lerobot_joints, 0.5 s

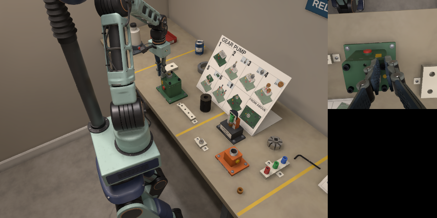R joints -77 26 -27 108 16 50 23, 290 382 984, -1 0 -100, -34 94 0, 12. Torso joints 382. Base. Camera -48 -648 1805, 22 67 -71, 93 -37 -6
{"j1.pos": -77.2, "j2.pos": 26.5, "j3.pos": -27.0, "j4.pos": 107.6, "j5.pos": 15.8, "j6.pos": 49.7, "j7.pos": 22.5, "grip.pos": 8, "t1.pos": 382.4, "forward.pos": 0.0, "left.pos": 0.0, "turn_left.pos": 0.0}

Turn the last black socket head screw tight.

{"j1.pos": -86.6, "j2.pos": 30.0, "j3.pos": -39.0, "j4.pos": 106.8, "j5.pos": 23.9, "j6.pos": 51.7, "j7.pos": 66.9, "grip.pos": 0, "t1.pos": 382.2, "forward.pos": -0.2, "left.pos": 0.1, "turn_left.pos": 0.0}
